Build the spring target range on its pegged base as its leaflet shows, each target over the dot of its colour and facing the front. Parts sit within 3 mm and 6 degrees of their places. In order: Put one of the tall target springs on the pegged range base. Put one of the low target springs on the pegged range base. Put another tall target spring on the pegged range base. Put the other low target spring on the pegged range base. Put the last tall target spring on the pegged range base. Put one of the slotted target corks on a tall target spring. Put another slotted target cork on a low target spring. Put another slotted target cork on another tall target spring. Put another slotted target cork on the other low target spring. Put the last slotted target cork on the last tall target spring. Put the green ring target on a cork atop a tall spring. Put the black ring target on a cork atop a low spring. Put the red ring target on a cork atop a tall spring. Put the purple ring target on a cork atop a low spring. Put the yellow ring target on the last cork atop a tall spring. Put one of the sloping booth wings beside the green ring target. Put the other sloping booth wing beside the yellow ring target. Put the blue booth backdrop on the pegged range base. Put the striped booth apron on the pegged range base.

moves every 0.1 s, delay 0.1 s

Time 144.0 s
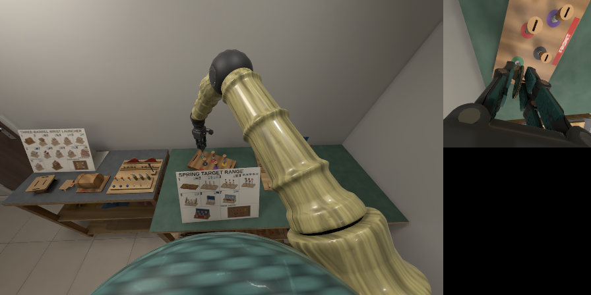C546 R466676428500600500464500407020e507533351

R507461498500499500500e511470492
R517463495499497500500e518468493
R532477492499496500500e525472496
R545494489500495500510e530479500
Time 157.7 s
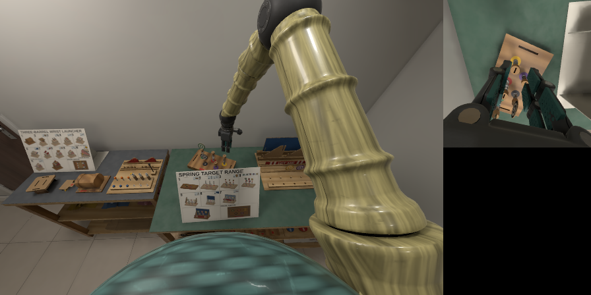C546 R514666410500600500473500404030e538508347

R553508497500497500500
R554508497500497500500
R554508496500496499500e539503503
R553508497500496499500e540504502
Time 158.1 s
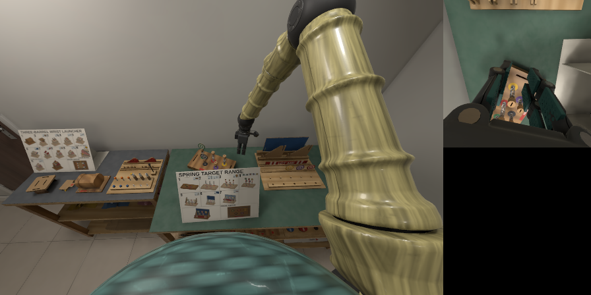C546 R537669409500600500478500402030e555509349

R553508497500497500500
R554508497500497500500
R553508497500497499500
R553508497500497499500
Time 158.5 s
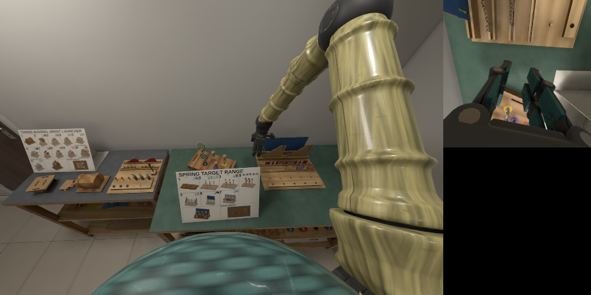C546 R561673408500600500483500401030e572511349

R552508497500496500500e542508497
R553508496500496500500e544509495
R554508496500497499500e541510494
R554509496500497499500e540511493
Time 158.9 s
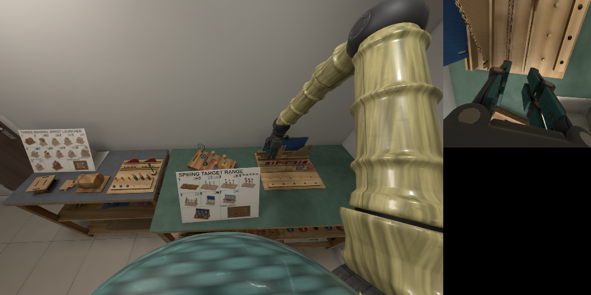C546 R585677406500600500488500401030e591515347

R553508497500497500500
R553508497500497500500
R553508496500496499500
R552507497500496499500
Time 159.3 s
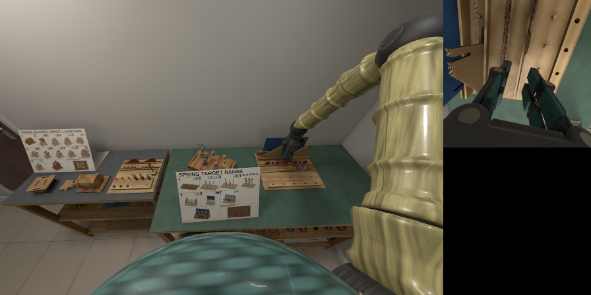C546 R608681405500600500494500400030e608520342

R550507497500497500500e537515487
R549507497500497500500e537516486
R546507496e531515487
R541507497500497499500e526514489
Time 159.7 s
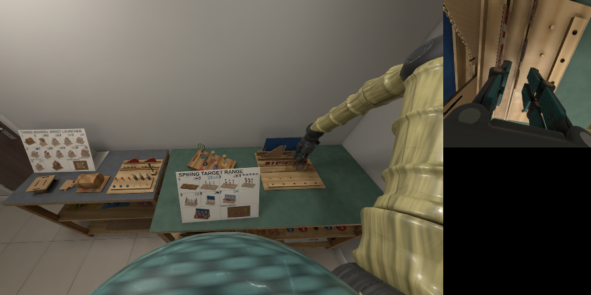C546 R630684404499600500498500400030e624527336

R535508498500496499500
R532507498500496500500
R528507497500497500500
R525507498
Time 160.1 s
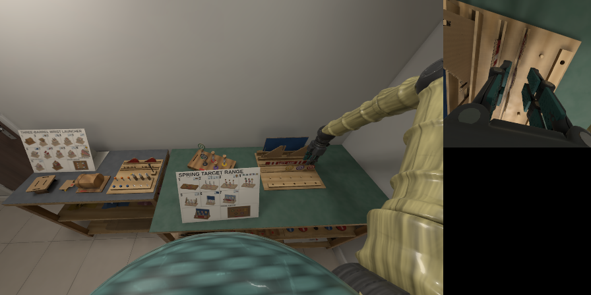C546 R645688403499600499504499400030e634534332

R521508499
R516508499
R511507499
R506507499
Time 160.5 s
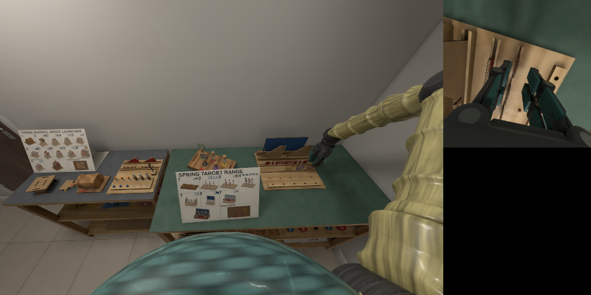C546 R653692403499600499504499400030e638539331

R502504500
R500501500
hold
hold
hold
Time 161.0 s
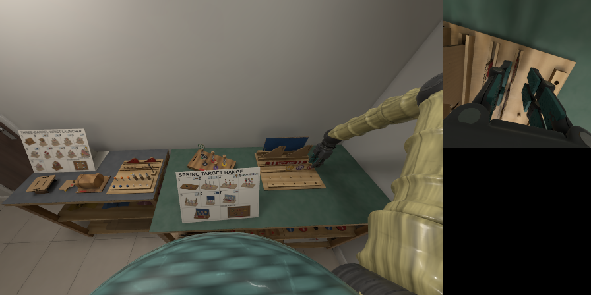C546 R654693403500600499504499400030e638540331

R499504500
R499511500e502510502
R499518501e502516504
R500522501e500519506
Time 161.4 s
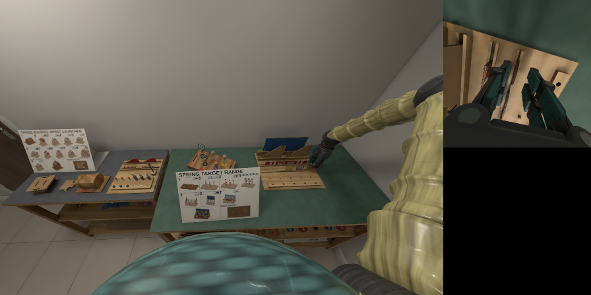C546 R654698403500600499504499400030e638544333

R500521502501500500500e499517506
R499518501e500516505
R499512500e501512503
R499507499
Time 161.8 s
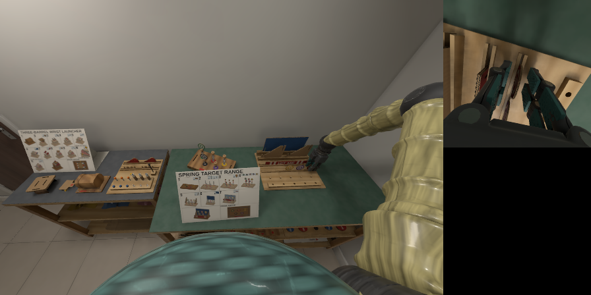C546 R654706404500600500504500400030e638550335

R500503499
hold
R499499500
R499499500500500500470
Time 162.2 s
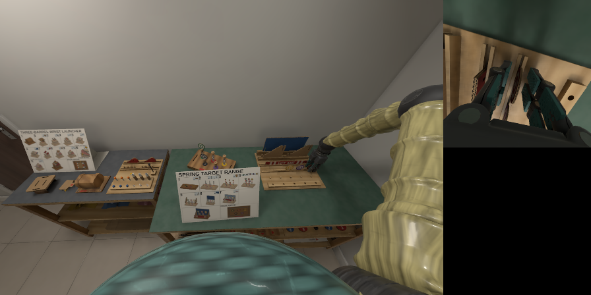C546 R654707404500600500504500400030e638551335

hold
hold
hold
hold
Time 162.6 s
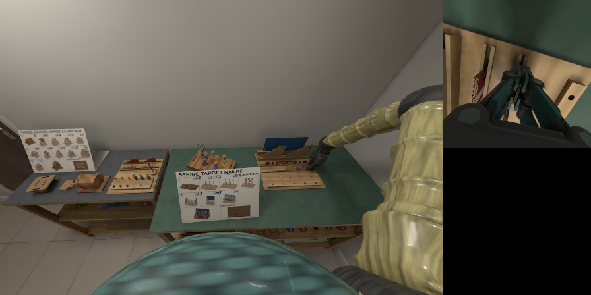C546 R654707404500600500504500400003e638551335

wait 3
R499492499
R499485500
R496479500500501499500
R493477500
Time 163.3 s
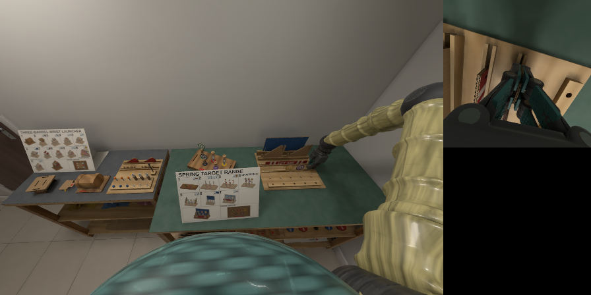C546 R653703403500600500504500400003e637546334

R488479501500501500500
R483482502499502500500
R479484502499502500500e490485503
R476486502500502500500
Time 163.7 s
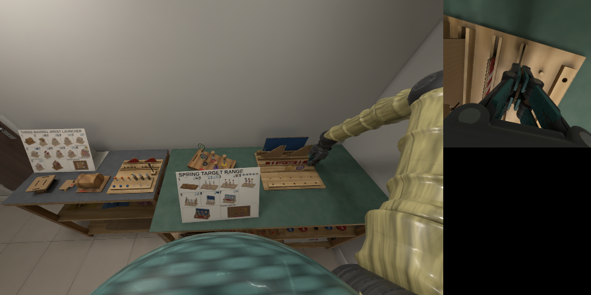C546 R648694404500600500501500400003e633538334

R471487502500502500500
R467488503500502500500
R463490504500503500500
R460491504500503500500
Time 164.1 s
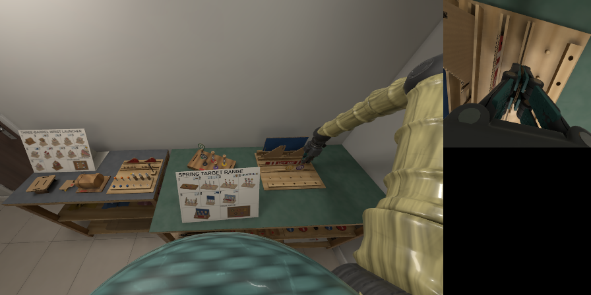C546 R635689405500600500498500400003e624531338

R456492504499503500500e473488512
R452493504499503500500
R449494505500504501500
R446494506500504501500
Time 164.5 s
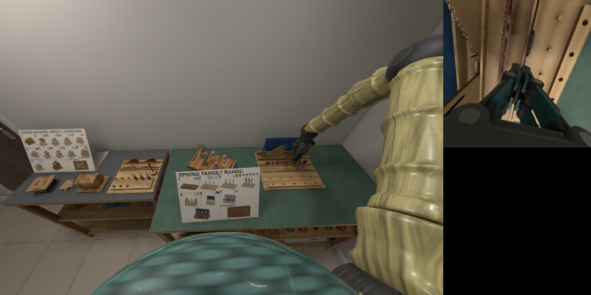C546 R615686407501600500493500400003e610526344

R446493505500504500500e462490513
R447493505500504500500e462490511
R447493504500503500500e462491510
R446494505500503500500
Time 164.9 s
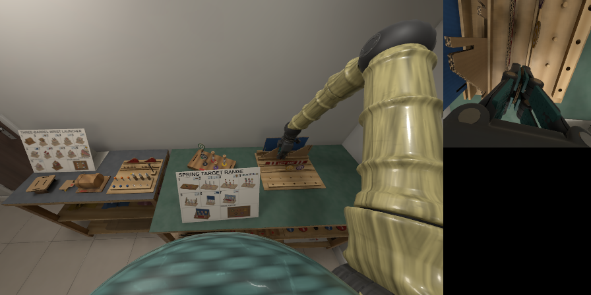C546 R592683409500600500487500401003e593521350

R446494506500504500500
R446494505500504501500
R446493505500504501500e463494504
R447493505500504500500e463496504
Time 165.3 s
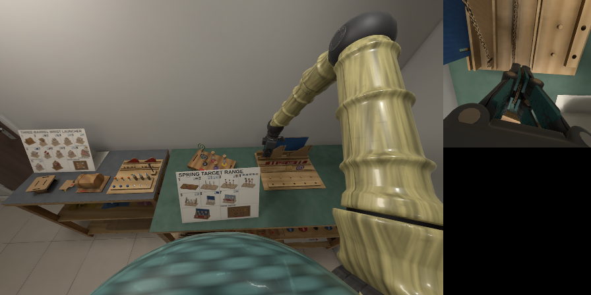C546 R568681412500600500481500402003e575519353

R447494505500503500500
R446494505500503500500
R447494505500504500500
R447493505500504501500
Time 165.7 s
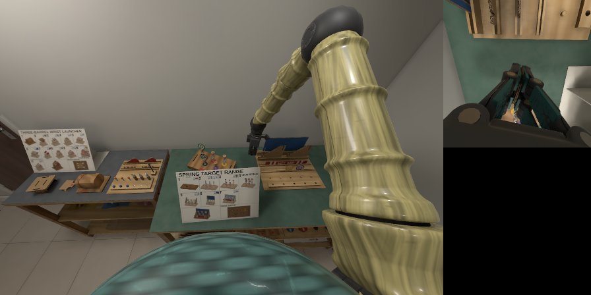C546 R545678414501600499476500403003e556517354

R446494505500504501500e465501499
R447494505500504500500e465502498
R446494505500503500500
R446494505501504500500
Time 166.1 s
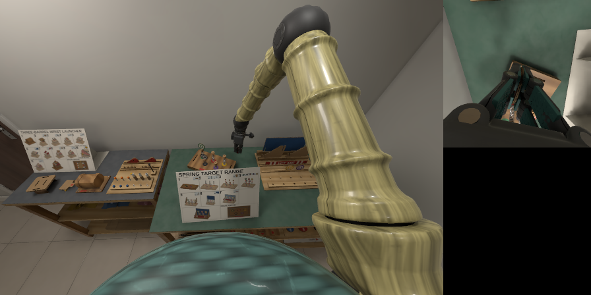C546 R521675416501600499470500405003e539518353

R446496504500506501500
R447497505500506501500e466507496
R451499505500504500500e469509497
R456502504
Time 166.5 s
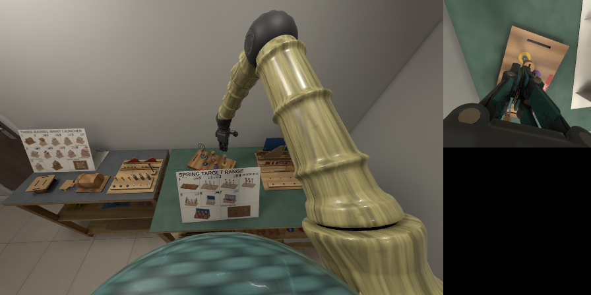C546 R498674418500600499462499407003e523521351

R468506503
R482508501
R493505501
hold
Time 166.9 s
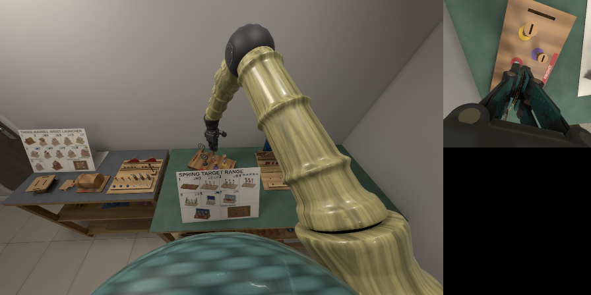C546 R486677419501600499462499408003e517525351

hold
hold
hold
R500501500
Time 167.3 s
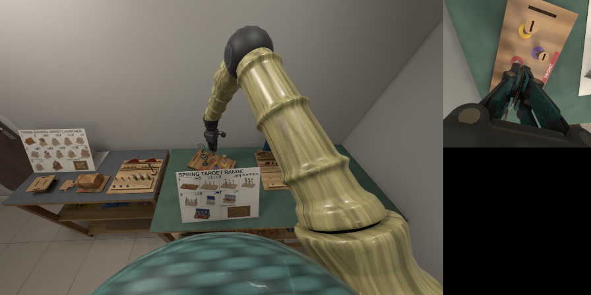C546 R486677420500600499462500408003e517525351

R500502500
R500503500
R500504500
R500504499
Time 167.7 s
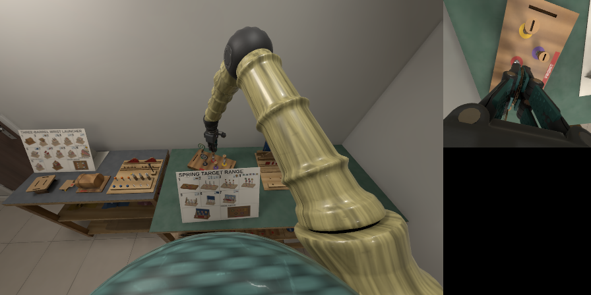C546 R486678420501600499462499408003e517526352

R499504499
R499504500
R500505500
R500505500
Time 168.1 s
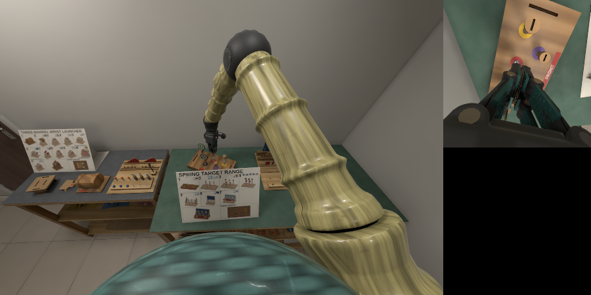C546 R486680420501600499462499408003e516528352

R500504500
hold
hold
R499500500500500500514
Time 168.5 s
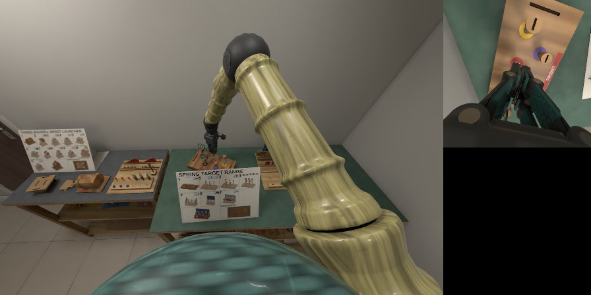C546 R486681420500600499462500408003e516529352

hold
hold
hold
hold
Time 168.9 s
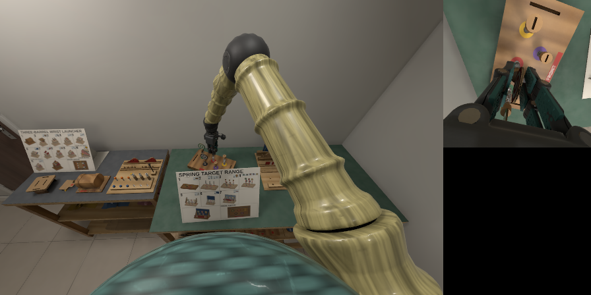C546 R485681420500600499462499408020e516529352

hold
R500491500
R500480500
R500470500e506478492
R501465499e508475490
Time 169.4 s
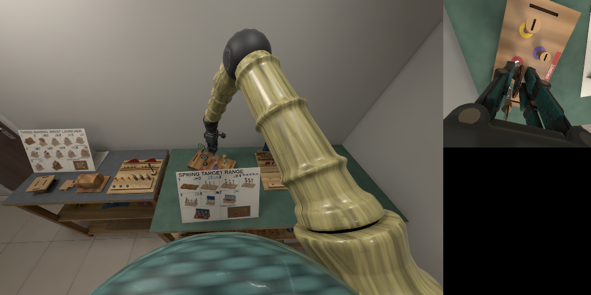C546 R485675420500600499462500408020e517523350

R508461499500499500500e512470488
R516462498500497500500
R531474496500496500500
R545490494499496500510
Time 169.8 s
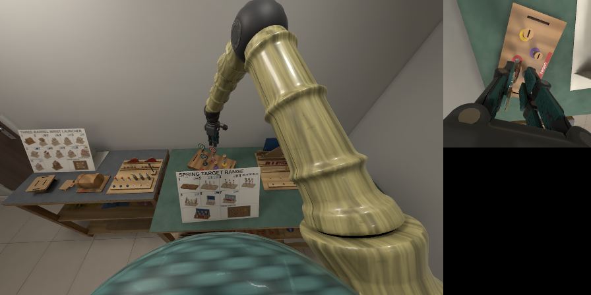C546 R491659419500600500464500407020e524511346

R552502494499496500500e538491504
R553508495500496500500e539495505
R553510494500496500500
R552510494500496500500
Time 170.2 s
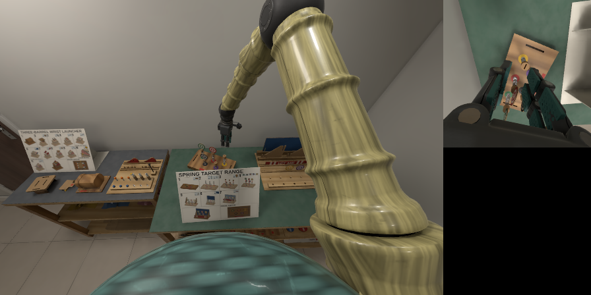C546 R513660416500600500470500404030e540508347

R552509494500496499500
R552510493499496499500e536501503
R552510494500496500500e539502502
R552510494500496500500e538503501
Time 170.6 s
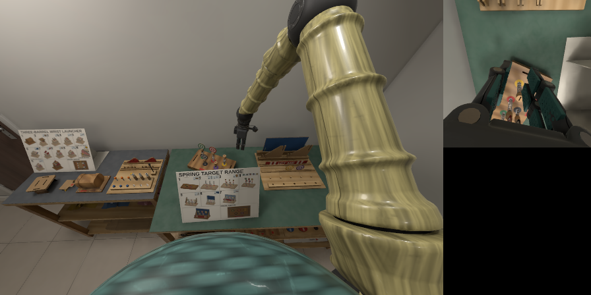C546 R536665414500600500476500403030e557508349

R552509493500496500500e537504500
R551510493500497499500e537504499
R551510493500497499500e538506499
R552509494500496500500
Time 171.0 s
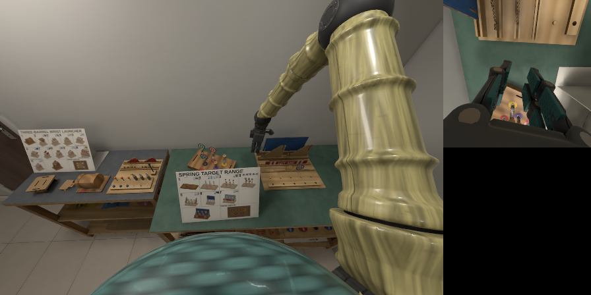C546 R559669411500600500482500402030e574510348

R552509494500496500500
R552510494500496499500
R551510494500496499500
R551509494500496500500e540510492
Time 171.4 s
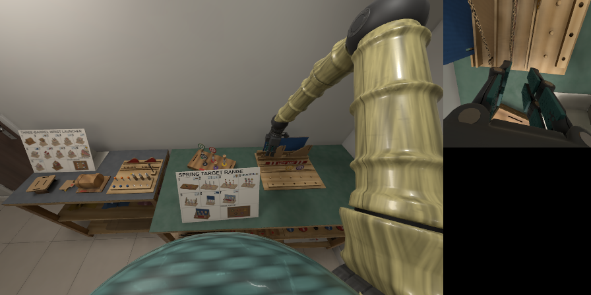C546 R582674409500600500488500401030e590514346

R552509493500496500500e542511490
R552510493500496500500e539512490
R551510493500496499500e537513490
R549509494500496499500
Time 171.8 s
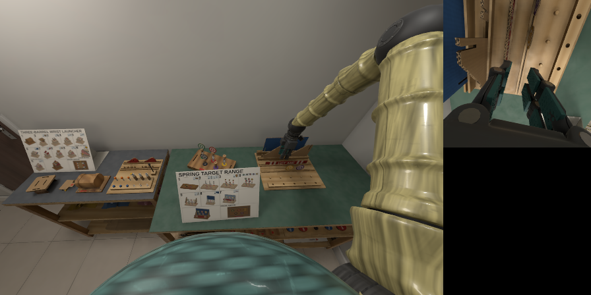C546 R605678406499600500494500400030e609519342

R545509494500497500500
R541509494500497500500
R536510495500496499500
R530512496501495499500
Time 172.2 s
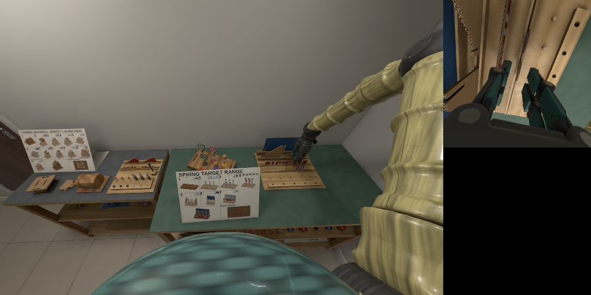C546 R624682404499600500500500400030e622525337

R522516497
R517518498500499500500e514519499
R510517498e509516501
R505513499e503511503
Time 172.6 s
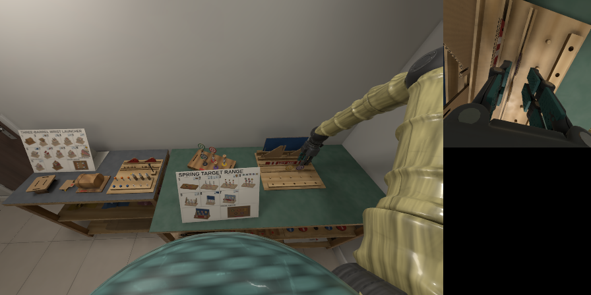C546 R634690403499600500504500400030e628533336

R500507500e500507503
R498501500e499501501
Re499499500
hold
